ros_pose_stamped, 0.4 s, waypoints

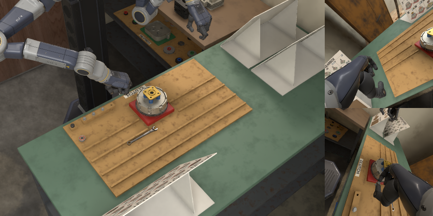R 377 -135 114, 1 2 -100, 32 95 3, 1, tips 18 34 106, 18 57 108, 6 44 67, -10 42 59, -22 40 55. L 363 258 202, 0 0 -100, -100 0 0, 24, tips 16 -20 106, 16 -74 108, 6 -44 74, -10 -40 66, -22 -39 59. Base. Camera 1306 -699 1303, -49 42 -76, 61 79 3
right_pose: {position: {x: 0.3769, y: -0.1349, z: 0.1136}, orientation: {x: 0.165, y: 0.986, z: 0.012, w: 0.005}}
right_gripper: {position: 0.0015}
right_thumb: {thumb_x: 0.0182, thumb_y: 0.0340, thumb_z: 0.1061}
right_index: {index_x: 0.0184, index_y: 0.0574, index_z: 0.1081}
right_middle: {middle_x: 0.0063, middle_y: 0.0435, middle_z: 0.0671}
right_ring: {ring_x: -0.0101, ring_y: 0.0420, ring_z: 0.0594}
right_little: {little_x: -0.0219, little_y: 0.0401, little_z: 0.0545}
left_pose: {position: {x: 0.3632, y: 0.2578, z: 0.2022}, orientation: {x: -0.709, y: 0.705, z: -0.001, w: 0.001}}
left_gripper: {position: 0.0240}
left_thumb: {thumb_x: 0.0161, thumb_y: -0.0202, thumb_z: 0.1064}
left_index: {index_x: 0.0163, index_y: -0.0744, index_z: 0.1079}
left_middle: {middle_x: 0.0062, middle_y: -0.0439, middle_z: 0.0739}
left_ring: {ring_x: -0.0097, ring_y: -0.0405, ring_z: 0.0661}
left_little: {little_x: -0.0215, little_y: -0.0390, little_z: 0.0595}
base: {forward: 0.0000, left: 0.0000, turn_left: 0.000}

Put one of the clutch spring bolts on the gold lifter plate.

right_pose: {position: {x: 0.4075, y: -0.0954, z: 0.1436}, orientation: {x: -0.097, y: 0.995, z: 0.015, w: -0.002}}
right_gripper: {position: 0.0008}
right_thumb: {thumb_x: 0.0182, thumb_y: 0.0380, thumb_z: 0.1053}
right_index: {index_x: 0.0189, index_y: 0.0523, index_z: 0.1062}
right_middle: {middle_x: 0.0063, middle_y: 0.0436, middle_z: 0.0673}
right_ring: {ring_x: -0.0103, ring_y: 0.0421, ring_z: 0.0594}
right_little: {little_x: -0.0208, little_y: 0.0410, little_z: 0.0537}
left_pose: {position: {x: 0.3623, y: 0.2579, z: 0.2025}, orientation: {x: -0.709, y: 0.705, z: -0.002, w: 0.001}}
left_gripper: {position: 0.0234}
left_thumb: {thumb_x: 0.0158, thumb_y: -0.0192, thumb_z: 0.1072}
left_index: {index_x: 0.0159, index_y: -0.0745, index_z: 0.1082}
left_middle: {middle_x: 0.0062, middle_y: -0.0437, middle_z: 0.0731}
left_ring: {ring_x: -0.0098, ring_y: -0.0405, ring_z: 0.0662}
left_little: {little_x: -0.0213, little_y: -0.0390, little_z: 0.0595}
base: {forward: 0.0004, left: 0.0004, turn_left: 0.000}
